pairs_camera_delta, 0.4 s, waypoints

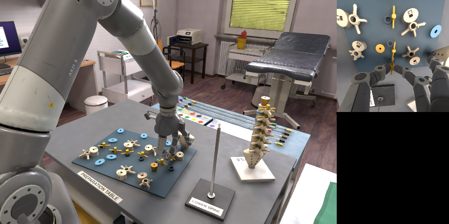R 4 155 915, 2 88 48, 56 -41 72, 7, tips 0 -18 175, 30 97 176, 0 13 177, -30 101 174. Base. Camera 1405, 1 -90 -43

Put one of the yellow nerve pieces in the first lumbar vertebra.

position x=+10 y=-31 z=+35 rotation rx=-0.5 ry=+32.4 rz=+15.7 grip=-7 thumb thumb_x=+0 thumb_y=+6 thumb_z=-3 index index_x=+0 index_y=-2 index_z=+1 middle middle_x=+0 middle_y=-10 middle_z=-4 ring ring_x=+0 ring_y=-5 ring_z=+2 | base forward=+0 left=+0 turn_left=+0.0
